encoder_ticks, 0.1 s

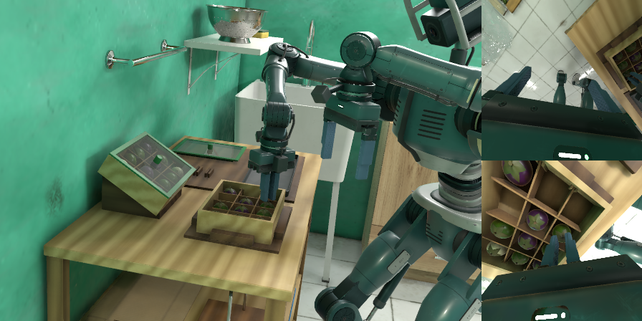R joints 102 28 -114 99 -82 71 -34, 454 -105 832, -1 0 -100, -98 -19 1, 14. L joints 111 44 -93 92 -74 101 -131, 476 223 1030, 0 0 -100, 0 -100 0, 110. Torso joints 315. Base. Camera 1053 1034 1318, -39 -87 -30, -92 38 9
3203,2368,752,3174,1116,2851,1666,14,3313,2554,992,3099,1203,3200,559,110,315,0,0,2048

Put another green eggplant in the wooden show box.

3233,2424,755,3231,1120,2869,1665,14,3313,2553,992,3100,1203,3200,560,110,315,0,0,2048
